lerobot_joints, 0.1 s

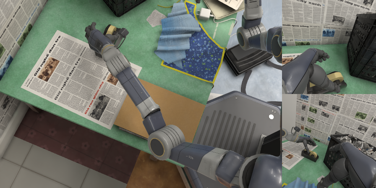R joints 62 38 -14 109 67 -99 -7, 449 -352 623, 30 41 -86, 93 5 35, 96, tips 15 -12 123, 21 106 124, 4 106 125, -13 107 122, -28 104 102. L joints -14 57 -36 37 42 -27 41, 690 -179 464, 9 -73 -68, -99 0 -13, 90, tips 15 6 125, 21 -99 125, 4 -99 125, -12 -100 122, -28 -100 105. Torso joints 129. Camera 358 371 1561, 9 -31 -95, -93 -38 3
{"right_j1.pos": 61.6, "right_j2.pos": 37.9, "right_j3.pos": -13.6, "right_j4.pos": 108.9, "right_j5.pos": 66.8, "right_j6.pos": -99.0, "right_j7.pos": -6.6, "right_grip.pos": 100, "right_thumb_x.pos": 14.9, "right_thumb_y.pos": -12.0, "right_thumb_z.pos": 123.1, "right_index_x.pos": 21.1, "right_index_y.pos": 105.6, "right_index_z.pos": 124.2, "right_middle_x.pos": 3.9, "right_middle_y.pos": 106.3, "right_middle_z.pos": 125.3, "right_ring_x.pos": -12.6, "right_ring_y.pos": 106.7, "right_ring_z.pos": 121.6, "right_little_x.pos": -28.2, "right_little_y.pos": 104.3, "right_little_z.pos": 102.2, "left_j1.pos": -14.0, "left_j2.pos": 56.9, "left_j3.pos": -36.2, "left_j4.pos": 37.0, "left_j5.pos": 42.3, "left_j6.pos": -26.6, "left_j7.pos": 40.6, "left_grip.pos": 93, "left_thumb_x.pos": 15.3, "left_thumb_y.pos": 5.7, "left_thumb_z.pos": 124.8, "left_index_x.pos": 21.0, "left_index_y.pos": -98.8, "left_index_z.pos": 125.4, "left_middle_x.pos": 4.1, "left_middle_y.pos": -99.1, "left_middle_z.pos": 125.3, "left_ring_x.pos": -12.4, "left_ring_y.pos": -100.1, "left_ring_z.pos": 121.6, "left_little_x.pos": -28.2, "left_little_y.pos": -99.5, "left_little_z.pos": 104.9, "t1.pos": 129.2}

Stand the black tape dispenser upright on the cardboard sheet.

{"right_j1.pos": 61.6, "right_j2.pos": 37.9, "right_j3.pos": -13.6, "right_j4.pos": 108.8, "right_j5.pos": 66.8, "right_j6.pos": -99.0, "right_j7.pos": -6.7, "right_grip.pos": 100, "right_thumb_x.pos": 14.9, "right_thumb_y.pos": -12.0, "right_thumb_z.pos": 123.1, "right_index_x.pos": 21.1, "right_index_y.pos": 105.6, "right_index_z.pos": 124.3, "right_middle_x.pos": 3.9, "right_middle_y.pos": 106.3, "right_middle_z.pos": 125.3, "right_ring_x.pos": -12.6, "right_ring_y.pos": 106.7, "right_ring_z.pos": 121.6, "right_little_x.pos": -28.2, "right_little_y.pos": 104.3, "right_little_z.pos": 102.2, "left_j1.pos": -14.8, "left_j2.pos": 56.6, "left_j3.pos": -36.0, "left_j4.pos": 34.2, "left_j5.pos": 44.6, "left_j6.pos": -24.3, "left_j7.pos": 37.8, "left_grip.pos": 93, "left_thumb_x.pos": 15.5, "left_thumb_y.pos": 6.1, "left_thumb_z.pos": 124.5, "left_index_x.pos": 21.0, "left_index_y.pos": -99.3, "left_index_z.pos": 125.9, "left_middle_x.pos": 4.1, "left_middle_y.pos": -99.5, "left_middle_z.pos": 125.2, "left_ring_x.pos": -12.5, "left_ring_y.pos": -99.9, "left_ring_z.pos": 121.6, "left_little_x.pos": -28.2, "left_little_y.pos": -99.2, "left_little_z.pos": 104.5, "t1.pos": 129.1}
